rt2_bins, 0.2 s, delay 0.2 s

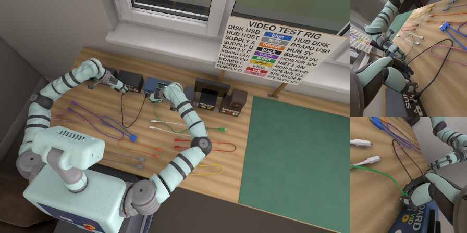R 628 -106 793, 22 9 -97, -21 98 4, 7, tips 16 30 104, 21 49 105, 5 50 105. L 609 79 850, 6 0 -100, 0 100 0, 21, tips 13 -22 104, 20 -55 105, 6 -56 105. Base. Camera 174 -351 1792, 36 11 -93, 26 -97 -1

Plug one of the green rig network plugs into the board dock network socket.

0 131 128 128 128 128 128 255 128 128 128 128 128 128 128 128 128 128 128 128 128 128 128 190 128 128 128 128 128 128 128 128 128 128 128 128
